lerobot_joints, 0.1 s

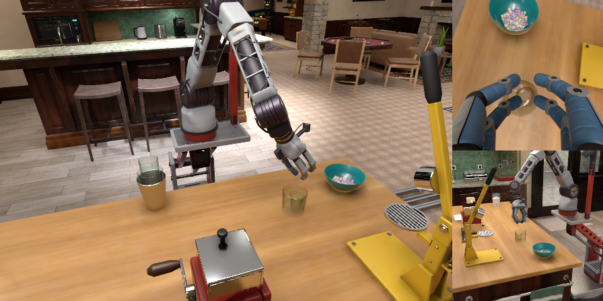R joints -12 31 108 45 43 -35, 723 238 169, 0 49 -87, 97 21 12, 18, tips 19 -17 147, 18 17 147, -18 17 147, -18 -17 147. Torso joints 535. Base. Camera 1404 -209 673, -85 24 -48, 28 96 -2
{"j1.pos": -12.5, "j2.pos": 31.2, "j3.pos": 108.1, "j4.pos": 44.6, "j5.pos": 43.2, "j6.pos": -35.4, "grip.pos": 14, "thumb_x.pos": 18.5, "thumb_y.pos": -17.0, "thumb_z.pos": 146.9, "index_x.pos": 18.4, "index_y.pos": 17.0, "index_z.pos": 146.9, "middle_x.pos": -18.4, "middle_y.pos": 16.6, "middle_z.pos": 146.7, "ring_x.pos": -18.4, "ring_y.pos": -16.7, "ring_z.pos": 146.7, "t1.pos": 534.7, "forward.pos": 0.0, "left.pos": 0.0, "turn_left.pos": 0.0}

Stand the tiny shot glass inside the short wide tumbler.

{"j1.pos": -12.4, "j2.pos": 28.6, "j3.pos": 107.0, "j4.pos": 42.0, "j5.pos": 46.1, "j6.pos": -31.7, "grip.pos": 25, "thumb_x.pos": 18.5, "thumb_y.pos": -25.7, "thumb_z.pos": 146.9, "index_x.pos": 18.4, "index_y.pos": 25.6, "index_z.pos": 146.9, "middle_x.pos": -18.4, "middle_y.pos": 25.7, "middle_z.pos": 146.7, "ring_x.pos": -18.4, "ring_y.pos": -25.8, "ring_z.pos": 146.7, "t1.pos": 534.7, "forward.pos": 0.0, "left.pos": 0.1, "turn_left.pos": 0.0}
